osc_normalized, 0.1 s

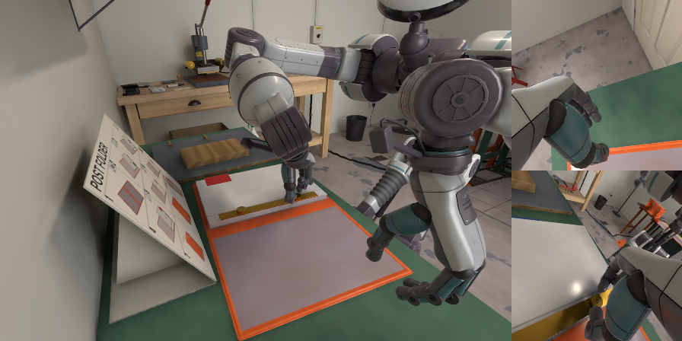R 605 3 29, 0 2 -100, -89 -45 -1, 15, tips 24 33 134, 26 83 135, 9 54 91. L 705 334 109, 10 -43 -90, 7 -90 44, 41, tips 22 -28 153, 30 -88 154, 6 -89 154. Base. Camera 1020 471 434, -46 -76 -46, -84 54 -5

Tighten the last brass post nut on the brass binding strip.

[-0.001, -0.002, 0.002, -0.006, -0.003, 0.339, 0.75, 0.000, 0.000, 0.000, 0.000, 0.000, 0.000, 0.000, 0.000, 0.000, 0.000, 0.000, 0.000, 0.000, 0.000, 0.000, 0.32, 0.000, 0.000, 0.000, 0.000, 0.000, 0.000, 0.000, 0.000, 0.000, 0.000, 0.000, 0.000]
